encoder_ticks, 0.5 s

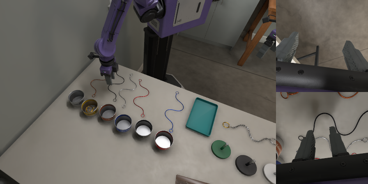R joints 158 14 -62 131 36 -34 -127, 215 -529 74, 0 -1 -100, -76 65 -1, 32. L joints 154 2 9 96 12 -68 29, 520 198 198, 0 0 -100, 0 100 0, 94. Torso joints 696. Camera 799 -687 753, -53 29 -80, 48 88 0
3846,2209,1348,3533,2456,1665,608,32,3795,2066,2150,3140,2189,1270,2384,94,696

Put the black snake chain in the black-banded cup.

3863,2254,1366,3611,2438,1797,543,32,3795,2066,2150,3140,2189,1271,2383,94,696
